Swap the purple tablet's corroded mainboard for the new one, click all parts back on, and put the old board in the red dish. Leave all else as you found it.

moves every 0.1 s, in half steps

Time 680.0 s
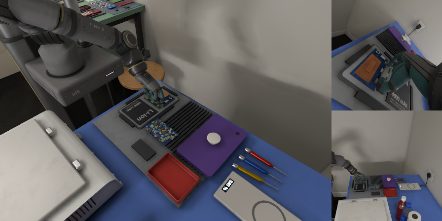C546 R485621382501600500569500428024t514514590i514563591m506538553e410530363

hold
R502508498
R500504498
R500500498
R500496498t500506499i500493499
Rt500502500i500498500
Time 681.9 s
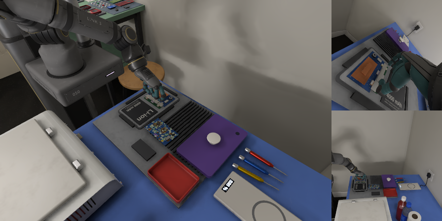C546 R485615381500600500569500428029t513511591i513568591m506536562e407527365

R557464439500498500500e502508494
R575480418e519526485
R585494405500498500500e533538480
R592500401e543544480
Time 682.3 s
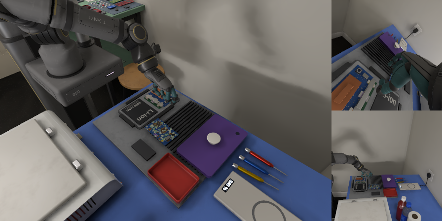C546 R496611369500600500570500428028t513511591i513568591m506536562e409529364

R592500401500498500500e549548483
R594500399e553550487
R592500399e559554491
R592502399498498498500e562560495
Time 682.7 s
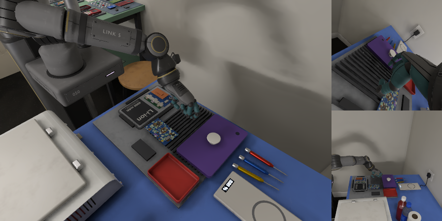C546 R512611353499600501570501429028t513511591i513568591m506536562e418537361

R587502405e564562500
R581502414498498498500
R562502431
R543502450
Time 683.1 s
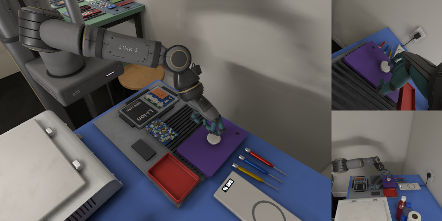C546 R525611338500600501571501430028t513511591i513568591m506536562e428547362

R524500471
hold
hold
hold
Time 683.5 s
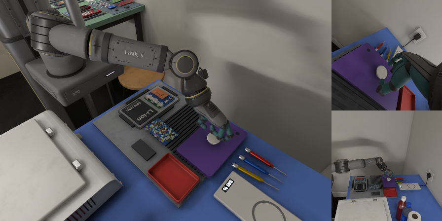C546 R528611335500600500571500430028t513511591i513568591m506536562e431550363

hold
R504510498500498500500
R508520494
R508528494
R506528496
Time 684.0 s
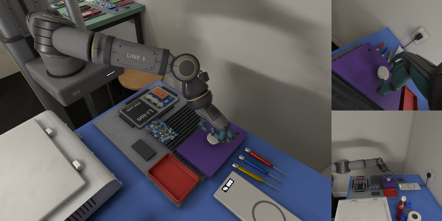C546 R530614334500600500572500430028t513511591i513568591m506536562e433551363

R502520498
hold
hold
Rt500503500i500497500
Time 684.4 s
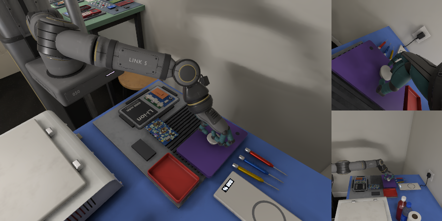C546 R530617334500600500572500430028t513511591i513568591m506536562e433553363

Rt501506499i500495500
hold
Rt501504500i501495500
Ri501495500
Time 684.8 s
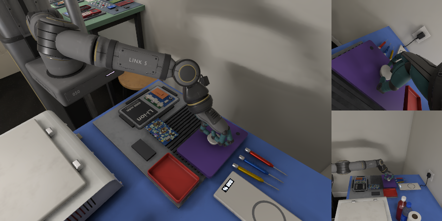C546 R530617334500600500572500430021t514516591i514562592m506536562e433553363

Rt500499500i500498499
Rt500502499i501496498m500500498
Rt500506498i501494497m500500497
Ri501494498
Rt501508498i501492498m500500497
Rm500500497
